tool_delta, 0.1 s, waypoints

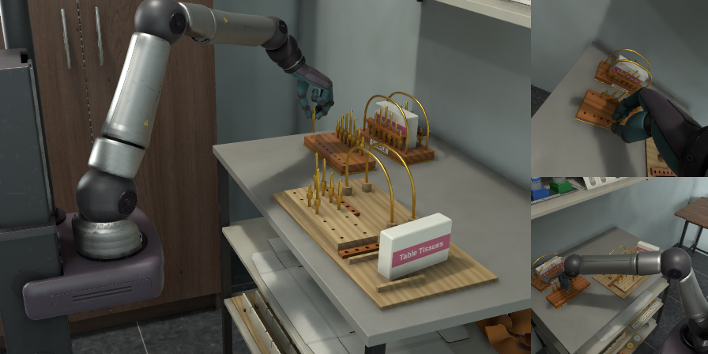R 121 555 1644, -1 100 0, 98 1 18, 5, tips 16 36 124, 23 54 125, 6 56 125, -10 42 56, -22 41 51. Base. Camera 668, 0 41 91, 100 0 0

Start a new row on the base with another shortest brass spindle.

R532513523499500502495t500508498i500497499m500495497r500499500l500500500 B500500500
